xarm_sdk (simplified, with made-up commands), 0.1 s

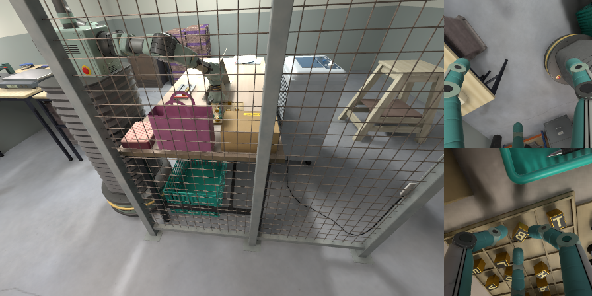R 37 -696 51, 0 0 -100, 71 70 0, 35, tips 0 -26 146, 22 13 146, -22 13 146. L 467 414 270, 0 0 -100, 0 -100 0, 142, tips 0 82 147, 71 -41 147, -71 -41 147. Base. Camera -905 -906 579, 76 16 -63, 17 -98 -5
right.set_servo_cartesian([37.1, -696.5, 51.0, 180.0, -0.1, 134.8])
right.set_gripper_position(212)
right.move_thumb(0.0, -26.0, 146.4)
right.move_index(21.9, 12.6, 146.5)
right.move_middle(-22.4, 13.0, 146.5)
left.set_servo_cartesian([467.2, 413.5, 269.8, -179.9, 0.2, -0.1])
left.set_gripper_position(850)
left.move_thumb(0.0, 82.0, 146.6)
left.move_index(71.1, -41.1, 146.5)
left.move_middle(-71.1, -41.0, 146.5)
base.move(0.0, 0.0, 0.0)

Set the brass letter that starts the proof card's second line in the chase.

right.set_servo_cartesian([37.2, -696.8, 33.4, 180.0, -0.2, 134.8])
right.move_thumb(0.0, -25.5, 147.1)
right.move_index(22.2, 12.9, 146.6)
right.move_middle(-22.3, 12.4, 146.6)
left.set_servo_cartesian([467.4, 413.5, 269.7, -179.8, 0.2, -0.1])
